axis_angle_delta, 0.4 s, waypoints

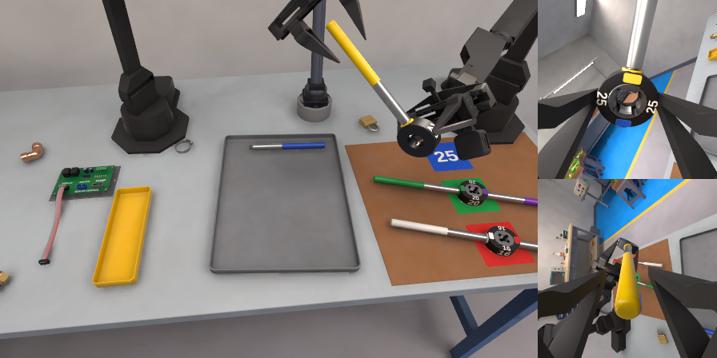R 336 -10 383, 50 63 -59, 5 -71 -71, 47. L 430 103 278, 75 -66 4, -43 -53 -73, 59. Camera 839 -132 647, -67 -1 -75, 2 100 -2

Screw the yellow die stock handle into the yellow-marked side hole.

right position: 0.2 -0.2 0.0; rotation: -0.52 -0.63 0.58 49.4; gripper: 3.7
left position: -0.1 -0.1 0.0; rotation: -0.40 0.55 0.73 0.6; gripper: 4.9
